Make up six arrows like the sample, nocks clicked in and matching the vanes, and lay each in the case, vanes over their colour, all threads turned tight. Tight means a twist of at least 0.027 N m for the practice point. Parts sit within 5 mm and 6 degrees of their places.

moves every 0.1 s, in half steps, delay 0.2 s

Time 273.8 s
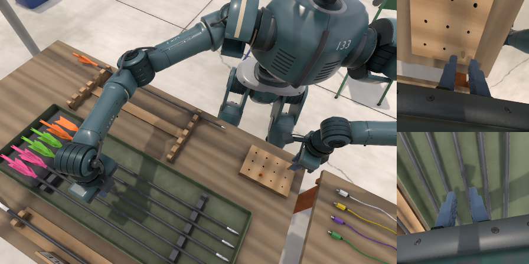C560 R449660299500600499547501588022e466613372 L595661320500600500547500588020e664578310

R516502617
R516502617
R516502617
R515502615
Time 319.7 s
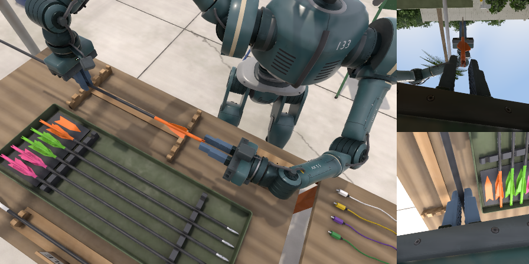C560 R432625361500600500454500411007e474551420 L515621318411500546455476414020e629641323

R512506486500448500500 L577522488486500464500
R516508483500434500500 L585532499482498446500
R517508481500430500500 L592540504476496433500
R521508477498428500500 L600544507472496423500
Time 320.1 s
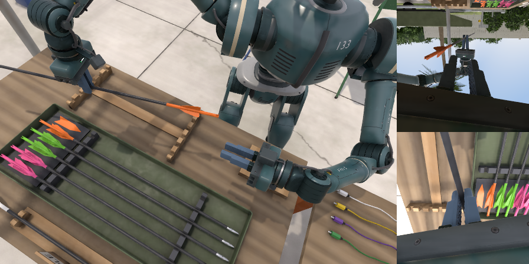C560 R434626359500600500484500401007e473553420 L530625314413521545451480415020e642637318

R522510474498428500500 L602544507472494421500
R522510472500428500500 L604542504470492424500
R524512472500428500500 L604540504468490424500
R526512470498428500500 L606536504467488426500
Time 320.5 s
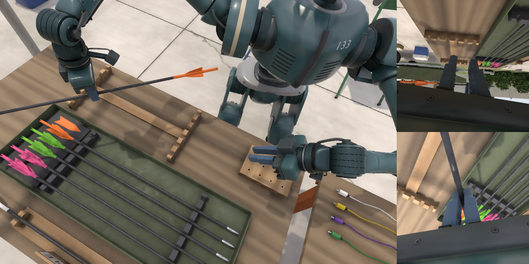C560 R438628354500600500539500408007e470558421 L553634316439573532447492416020e657615310

R527512468498428500500 L602530505467490430500
R529512467498426500500 L585524503473492441500
R529514467498426500500 L557516501482494458500
R527514466500428500500 L531508501490496477500
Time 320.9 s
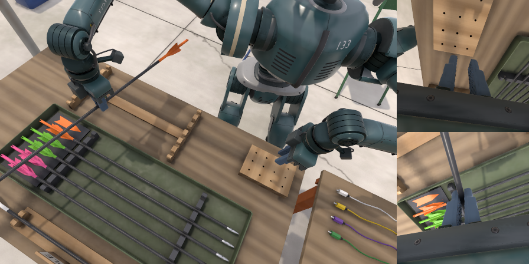C560 R444631347500600500583500444007e466564418 L576642317485599507452499412020e659598307

R529514465500428500500 L512502502497500490500
R531514463498428500500
R531514463498428500500
R531514463498428500500
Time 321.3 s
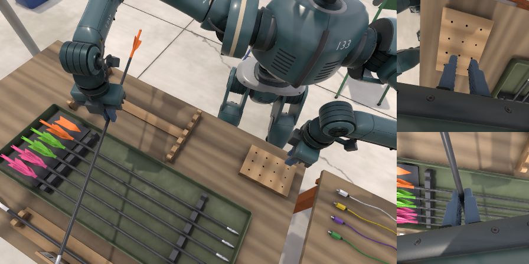C560 R451634339500600500600500498007e463570413 L582643317500600500454500411020e656593307

R532514461498428500500
R532514461498428500500
R532514461498426500500
R531522463500432498500
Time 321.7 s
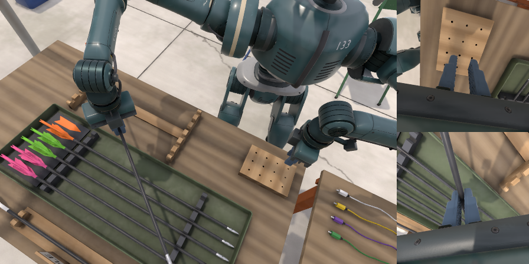C560 R458637330500600500586500551007e462571406 L582643317500600500453500412020e656593307

R527534468500446498500
R519554477498462500500
R508576489498480500500
R502584498498492500500
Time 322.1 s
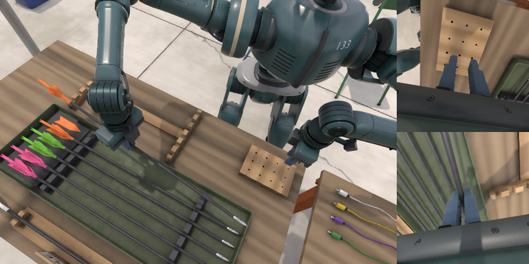C560 R465644323500600500552500585007e463569396 L582643317500600500453500412020e656593307

R500580500
R500562502
R500540500
R500520500
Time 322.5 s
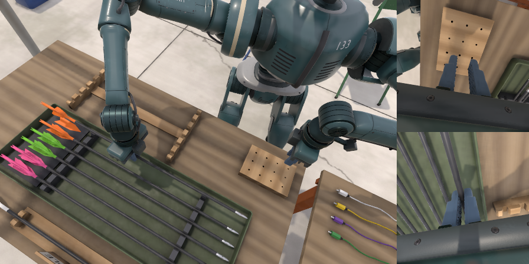C560 R466662322500600500547500588007e463573390 L582643317500600500453500412020e656593307

hold
hold
hold
R502504500502500500500
R502510498
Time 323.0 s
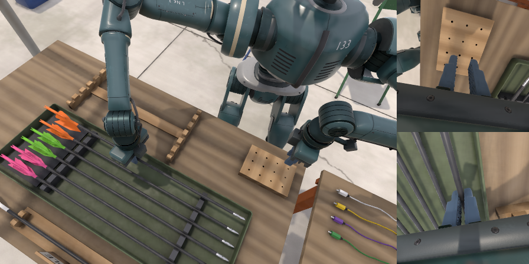C560 R466666322500600499547501588007e463574388 L582643317500600500453500412020e656593307

R503518495500498500500
R503522493
R501522496
R500520498
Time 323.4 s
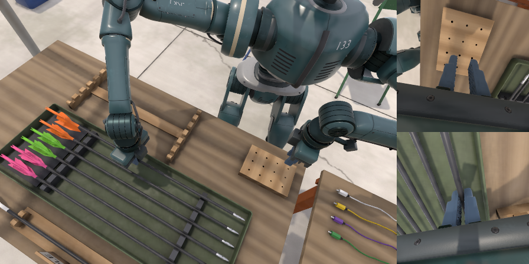C560 R466668321500600500546500589007e463574386 L582643317500600500453500412020e656593307

R500514500
R500510500
hold
hold
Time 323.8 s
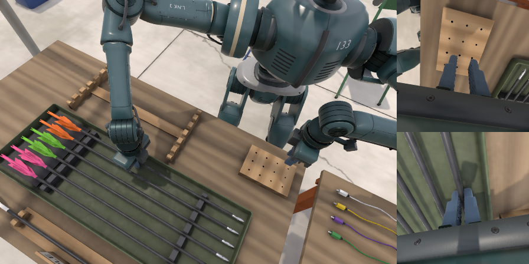C560 R466672321500600500546500589007e463576383 L582643317500600500453500412020e656593307

hold
R500500500500500500515
hold
hold
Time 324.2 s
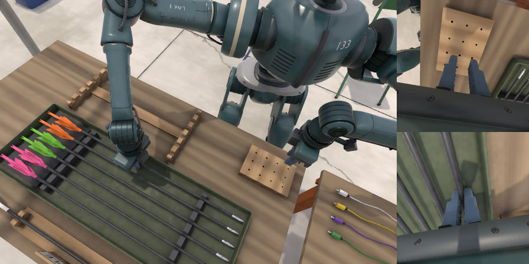C560 R466673321500600500546500589007e463576383 L582643317500600500453500412020e656593307

hold
hold
hold
R500492500
R500480500
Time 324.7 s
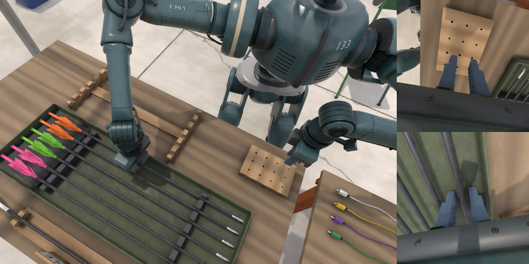C560 R466673321500600500546500589022e463576383 L582643317500600500453500412020e656593307

R500462502
R499442506
R493430517
R483430533
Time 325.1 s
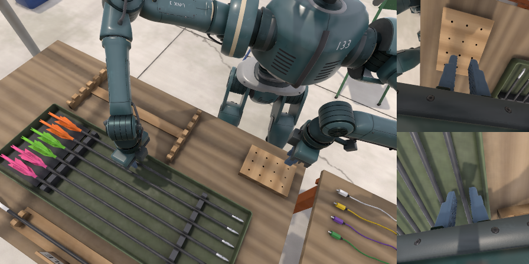C560 R466667321500600500546500589022e463574385 L582643317500600500453500412020e656593307

R475436546e485518577
R473448551e484540579
R473454551e485562575
R478464542e490564556
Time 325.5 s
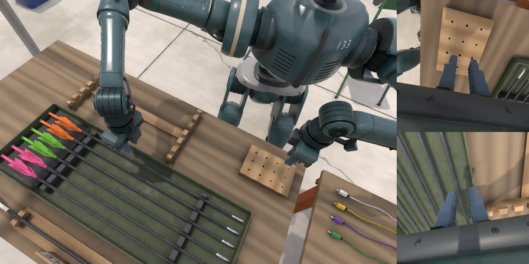C560 R462651329500600499546501589022e461574399 L582643317500600500453500412020e656593307

R482474531502498500500e496548537
R488478526e500520526
R489478524 Le500504500
R487476524
